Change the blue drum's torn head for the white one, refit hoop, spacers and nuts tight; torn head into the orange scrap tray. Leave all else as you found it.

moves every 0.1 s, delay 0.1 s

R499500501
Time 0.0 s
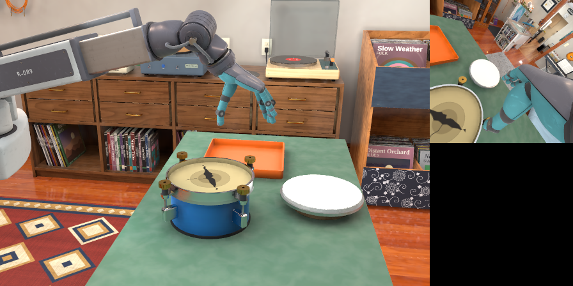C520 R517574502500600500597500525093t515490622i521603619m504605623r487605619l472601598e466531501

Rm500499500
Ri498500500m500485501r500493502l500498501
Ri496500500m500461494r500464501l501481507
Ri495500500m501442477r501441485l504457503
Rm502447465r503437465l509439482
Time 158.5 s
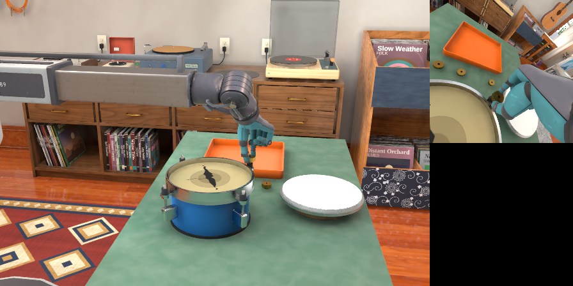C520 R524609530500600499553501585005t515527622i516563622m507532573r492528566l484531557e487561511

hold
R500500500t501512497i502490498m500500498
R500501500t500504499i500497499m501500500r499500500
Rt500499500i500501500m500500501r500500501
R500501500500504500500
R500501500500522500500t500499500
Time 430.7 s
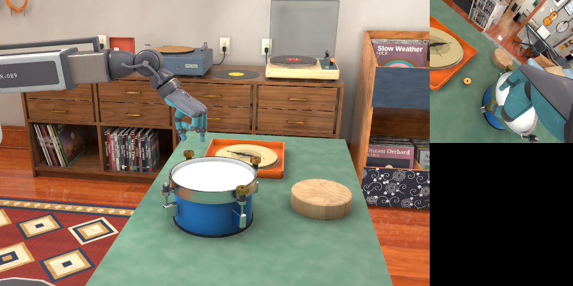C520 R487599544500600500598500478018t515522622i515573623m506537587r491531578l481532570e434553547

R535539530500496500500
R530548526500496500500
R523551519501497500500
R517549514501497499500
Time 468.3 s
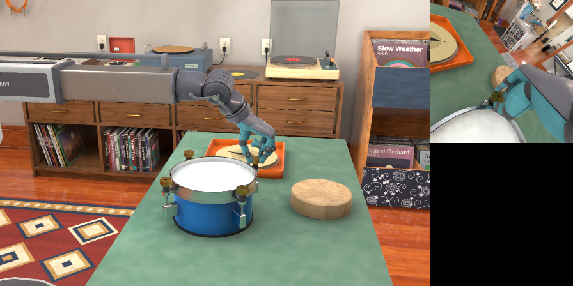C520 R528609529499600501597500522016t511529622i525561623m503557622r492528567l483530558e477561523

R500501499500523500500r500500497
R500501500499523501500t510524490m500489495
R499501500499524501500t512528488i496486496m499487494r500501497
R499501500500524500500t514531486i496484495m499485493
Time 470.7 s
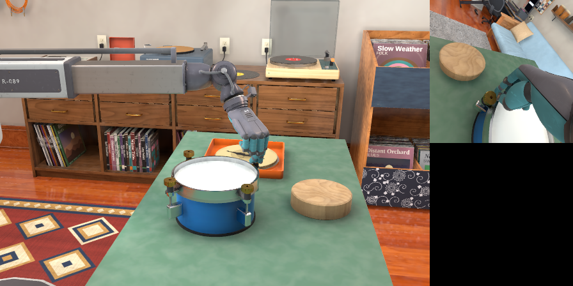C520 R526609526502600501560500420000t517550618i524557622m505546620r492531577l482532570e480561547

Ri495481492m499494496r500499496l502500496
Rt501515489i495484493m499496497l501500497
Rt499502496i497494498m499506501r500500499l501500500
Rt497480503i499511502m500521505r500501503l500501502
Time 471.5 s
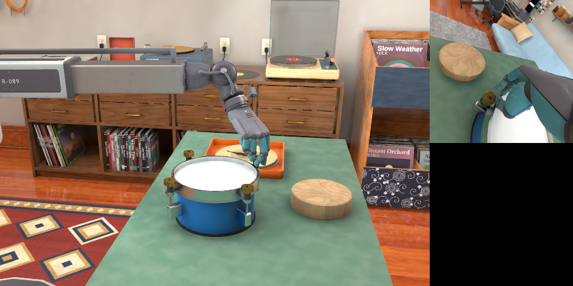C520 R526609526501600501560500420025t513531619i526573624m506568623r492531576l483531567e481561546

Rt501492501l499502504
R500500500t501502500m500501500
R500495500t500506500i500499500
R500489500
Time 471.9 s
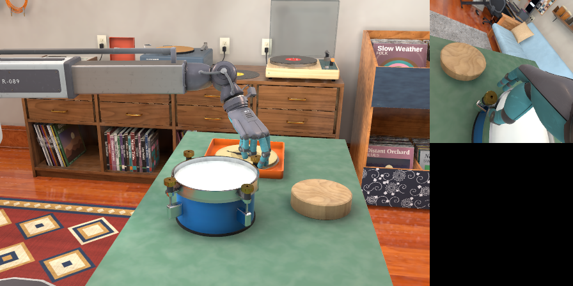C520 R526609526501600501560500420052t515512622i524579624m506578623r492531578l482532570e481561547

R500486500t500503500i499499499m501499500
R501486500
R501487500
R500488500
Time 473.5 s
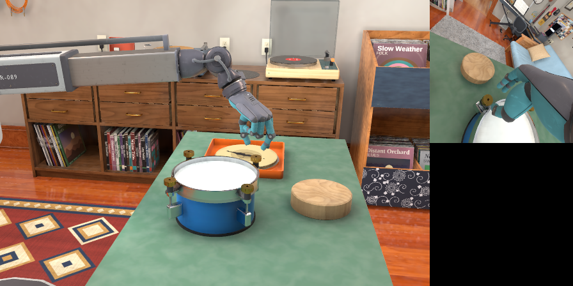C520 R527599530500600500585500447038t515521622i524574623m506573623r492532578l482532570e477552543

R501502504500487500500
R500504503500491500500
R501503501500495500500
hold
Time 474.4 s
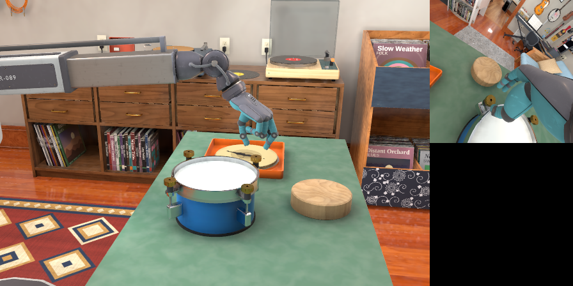C520 R528600531500600500593500463040t515520622i524575623m506575623r492532578l482532570e476553540

R500517500
R501520499
R501518499
R500514500
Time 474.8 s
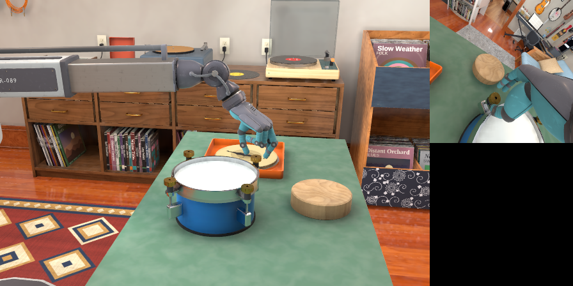C520 R528607531500600500593500463040t515520622i524575623m506575623r492532578l482532570e476558540

R500508500
hold
hold
Rt500505500i500494500m500497500
Rt500506500i500492500m500495500
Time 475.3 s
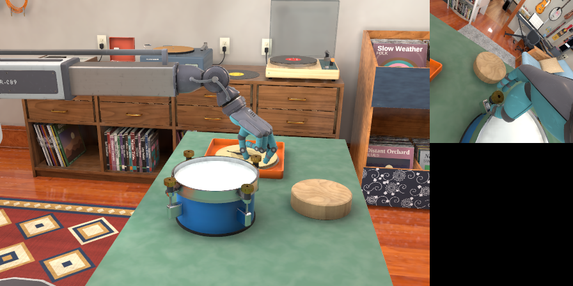C520 R528609531500600500593500463040t515520622i524575623m506575623r492532578l482532570e476561540

Rt500506500
Rt500505499i500492499m500495500
Rt500505499i500493499m500495500
Rt500502500i500494499m500495500
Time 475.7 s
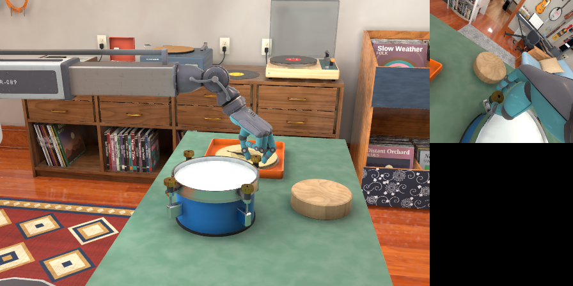C520 R528609531500600500593500463028t515526622i524566623m506570623r492532578l482532570e476561540

Rt500499500i500501500m500495500
Rm500495500
Rm500495500
Rm500495500
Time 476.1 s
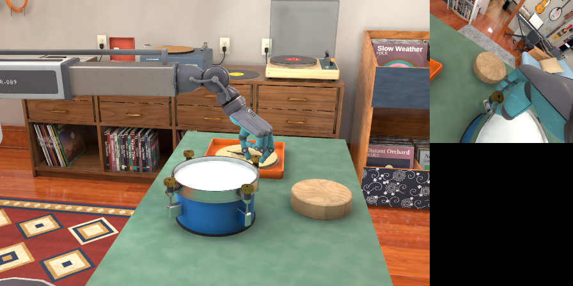C520 R528609531500600500593500463024t515525622i524565623m506564623r492532578l482532570e476561540

Rt500507499i500498500m500498499
Rt501516496i499493499m500494497r500499496l501500497
Rt501518494i499492498m500493496l502499496
Rt502518494i499492498m499491496r500499496
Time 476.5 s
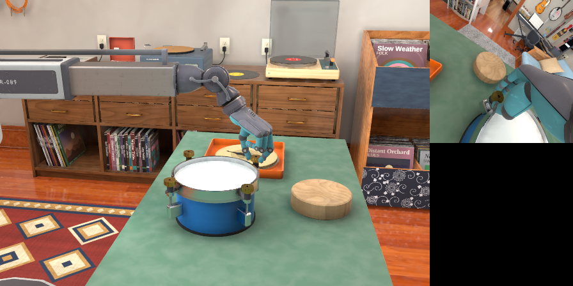C520 R528609531500600500593500463020t515528622i524564623m506562623r492531576l482532569e476561540

Rt502521492i498491497m499490495r500499496l502499496
Rt503524491i498489497m499488495r500499496l501499496
Rm500489495r500499496
Rt503525490i499488497m500489495r500499496l501499496
Rt502523491i499489497r500499496l501500496
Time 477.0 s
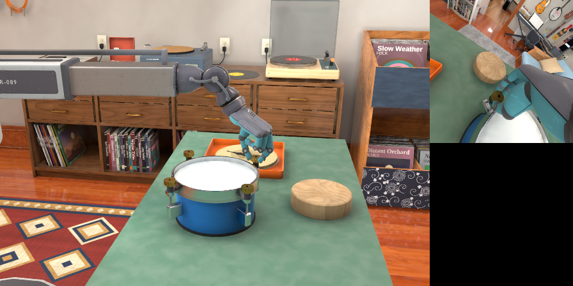C520 R528609531500600500593500463019t515528622i523564623m506561622r492530571l483530563e475561540

R501501500500504500500t503528488i498486496m499487494r500499496
R500501500500511500500t504531485i497484495m499486493r500499496l501500498
R500501500500517500500t504533484i497484495m499485493r500499496l500501498
R500501500500519500500
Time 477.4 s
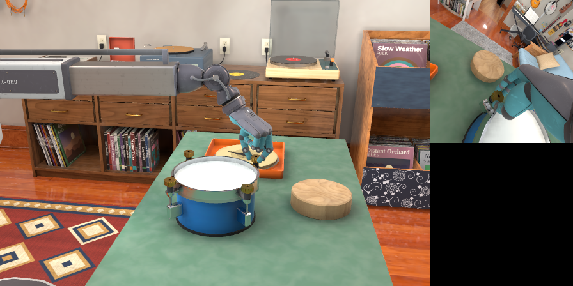C520 R528609531500600500589500454018t514529621i524563623m506560622r492528567l483530559e476561541

R500501500500519500500t506532485r499500497l500501499
R500501499500519500500t508532485m500484492
R500501499499515500500
R500501499499508501500t511532485r500501498l501500500
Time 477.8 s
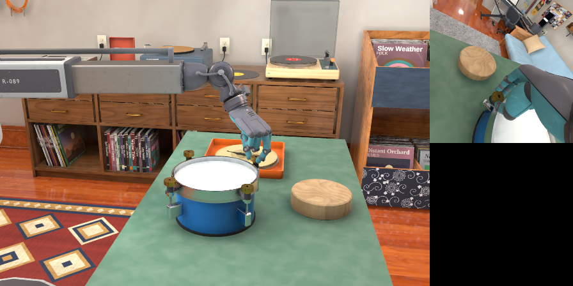C520 R528609531501600501573500432017t510530621i524562622m507561622r492528565l483531557e479561547

hold
hold
R500501500500501500500t513532484
R500501500500506500500
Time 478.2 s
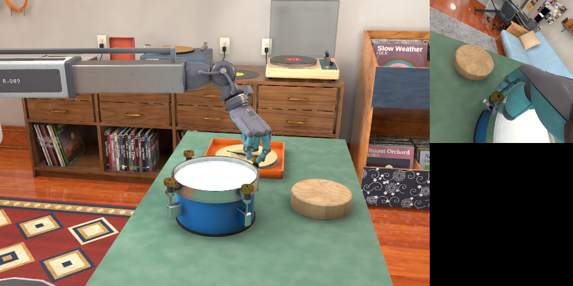C520 R527609531500600500570500429017t510530621i524562622m508561622r492529564l483531557e480561549

R500501500500512500500
R500501500500514500500
R500501500500513500500t515533484i497485495m497482491
R500501500500509500500
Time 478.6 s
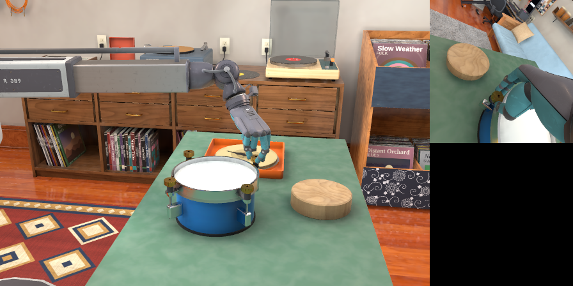C520 R527609531500600500559500419017t509530621i524562622m509562622r492529564l483531557e482562551

hold
Rt517533483
hold
Rt515526489i498488497m496484493
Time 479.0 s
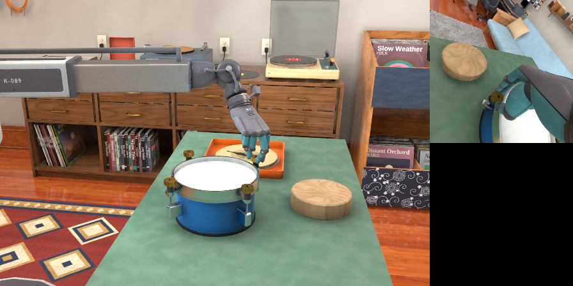C520 R527609531501600500554500416017t509530621i524562622m510562622r492529564l483531557e484562552

Rt505509498i499496499m498495498r500500499
R501500500t499500500i500501500m500501500r500500499
Rt500499500r499500500
Ri500501500m501501500r499500500
Rt501500500i500501500r499500500
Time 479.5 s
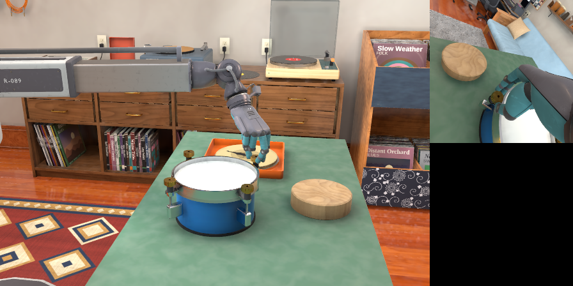C520 R527609531500600500554500416021t508528621i524563623m510564623r492529564l483531557e484561552

Rt501498500i500503500m501503500r500500499
Rt504494499i500508500m500507499r500500503l500500503
Rt506491500i500512501m499510500r500501507l500500505
Rt506492500m499509500r500501506l500501510
Rt503497501m497505500l500500506
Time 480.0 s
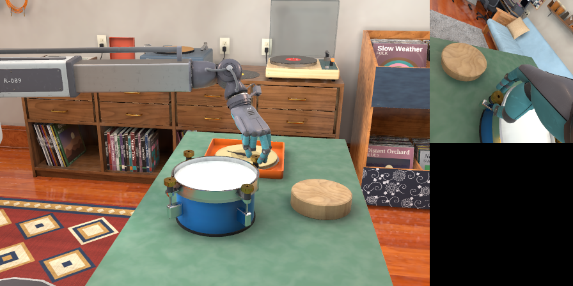C520 R528609531500600500554500416036t512521621i524573623m510572623r492529569l483531560e484561552

Ri499501500m497502500r499502505
Rr499502505l500500505
Rt501501500
Rr500501503
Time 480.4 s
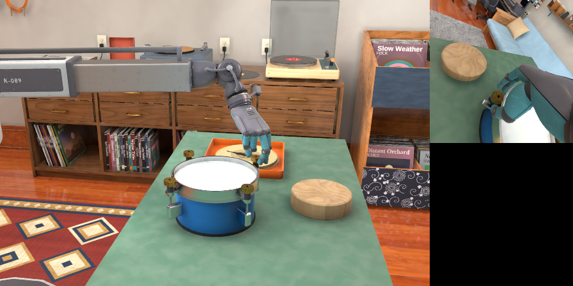C520 R528609531500600500554500416041t514519622i523575623m507575623r491531575l482531567e484561552

R500500500r500500502l500501502
hold
R500499500l500501502
R500498500
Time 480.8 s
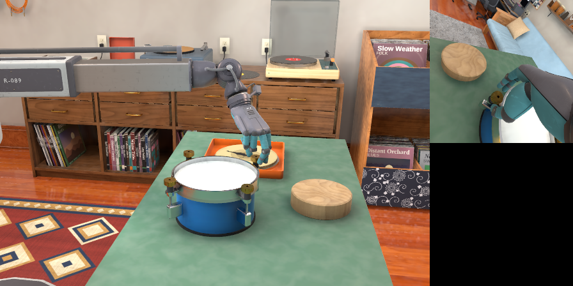C520 R527609531500600500554500416041t515520622i523575623m506575623r491531578l482532569e484561552

R500492500
R500484499500499500500
R500474495500493500500
R498469489500485500500
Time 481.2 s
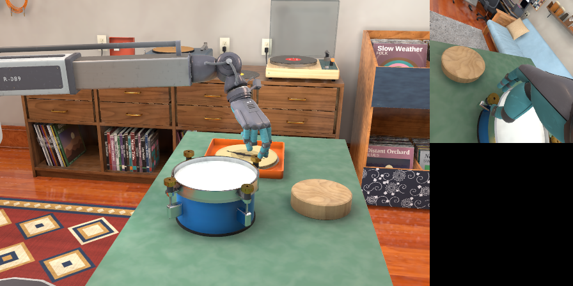C520 R527603530500600500555500417040t515520622i523575623m506575623r491531579l482532570e484557552

R495470474500478500500
R492477460501473500500
R491486452501470500500
R491495450500469500500
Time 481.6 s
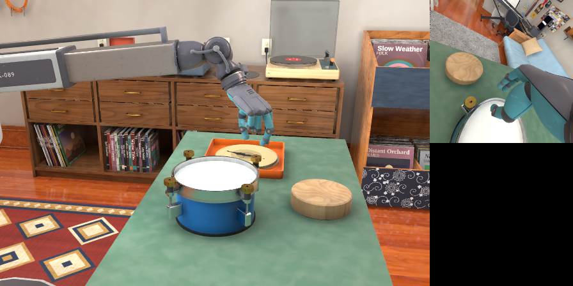C520 R525591518500600500580500440041t515520622i523575623m506575623r491531579l482532570e477547538

R490503450500469500500
R490508451500470499500
R491512455500473499500
R493515461500477500500
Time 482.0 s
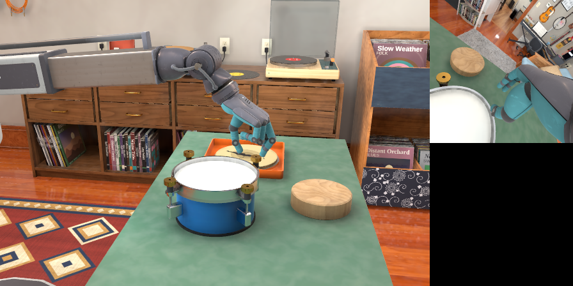C520 R521593497500600500598500481041t515520622i523575623m506575623r491531579l482532570e470546509

R495517472500483500500
R497517484500489500500
R498511493500495500500
hold
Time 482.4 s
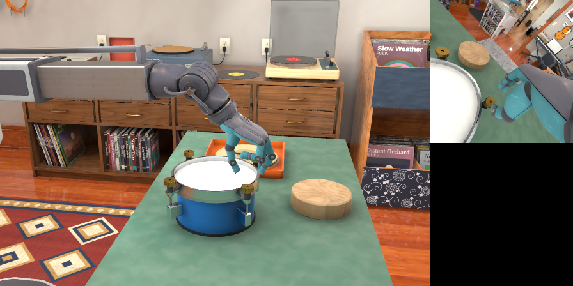C520 R519599486500600500600500503041t515520622i523575623m506575623r491531579l482532570e468552492

R500502501
hold
hold
hold
R500507500
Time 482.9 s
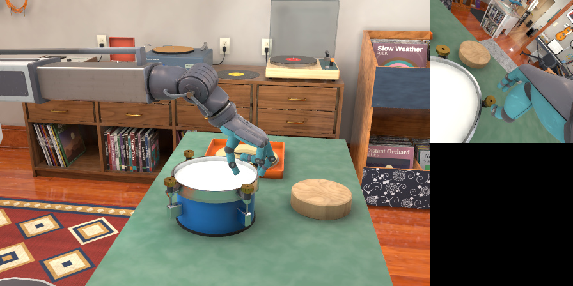C520 R519599486500600500600500503041t515520622i523575623m506575623r491531579l482532570e468553491

R500513500
R501518499
R501520499
R501518500
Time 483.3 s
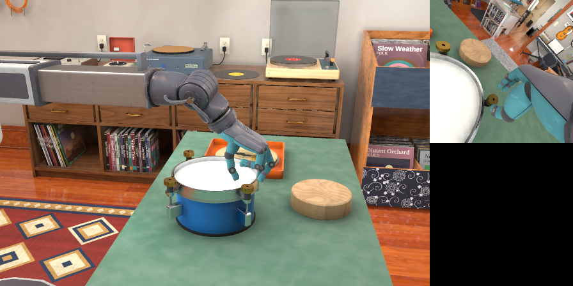C520 R519604486500600500600500503041t515520622i523575623m506575623r491531579l482532570e468557491

R500514500
R500508500
hold
hold
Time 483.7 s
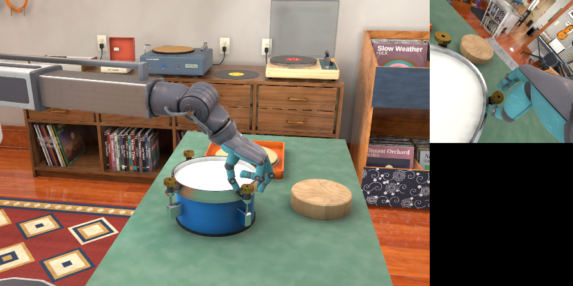C520 R519609486500600500600500503041t515520622i523575623m506575623r491531579l482532570e468561491

Rt500501500i500494499m500499500
Rt500505500i500491499m500495500
hold
Ri500497500m500495500
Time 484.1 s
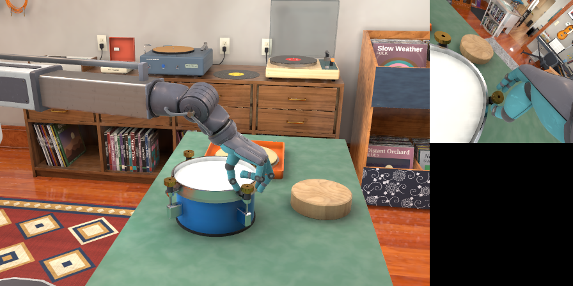C520 R519609486500600500600500503034t515522622i523569623m506573623r491531579l482532570e468561491

Rt500504500i500498500m500495500
Rt500504500m500495500
Rt500504500i500497500m500495500
Rt500499500m500495500
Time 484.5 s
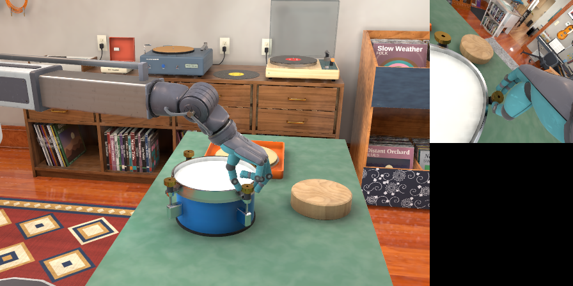C520 R519609486500600500600500503026t515526622i523566623m506566623r491531579l482532570e468561491

Ri500498500m500495500
Ri500497500m500495500
Rm500501500
Ri500497500m500501500
Rt501514497i499496499m500493497r500499498l500500499
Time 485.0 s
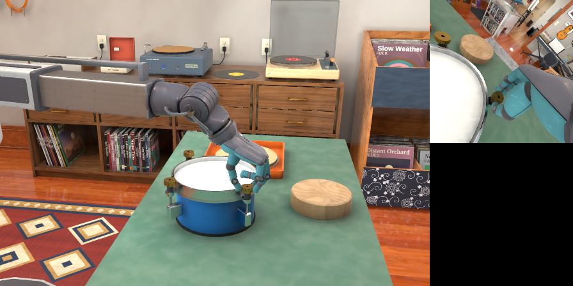C520 R519609486500600500600500503024t515525622i523564623m506563623r491531579l482532570e468561491

Rt502524492i499490497m499487495r500499496l501499497
Rt501517495i499493498m499490496l502499496
Rt502519494i499491498m499490496r500499496l502500496
Rt502522492i498490497m500489495r500499496l502500496
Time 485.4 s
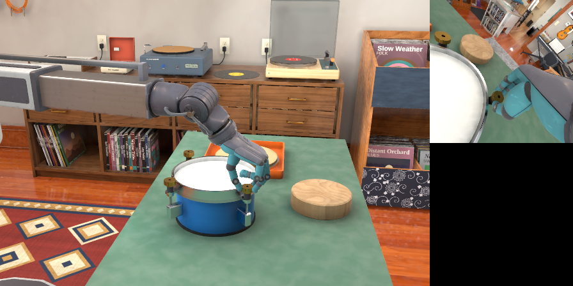C520 R519609486500600500600500503019t515528622i524563623m506561623r491531576l482531567e468561491

Rt502524491i498488497m500488495r500499496l501499496
Rt502525491i498487497m500487495r500499496l501499496
R501501500500502500500r500499496l501499496
R500501500500517501500r500499496
